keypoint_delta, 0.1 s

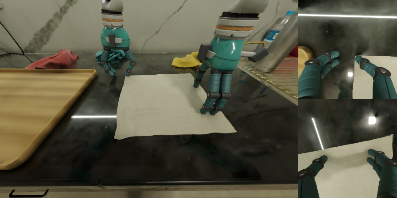R 156 185 224, 0 100 0, -9 0 -100, 100, tips 0 -59 146, 12 59 147, -12 58 147. L -114 183 360, -7 100 0, 100 7 0, 39, tips 0 29 146, 12 -28 147, -12 -28 146. Base. Head 0 42. Camera 1052, 0 67 74, 100 0 0

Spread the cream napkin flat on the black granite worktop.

R501502500500500496501501505t500500500i500499500m500498500 L500502501502501500493500500t500500500i500500499m500500500 B500500500
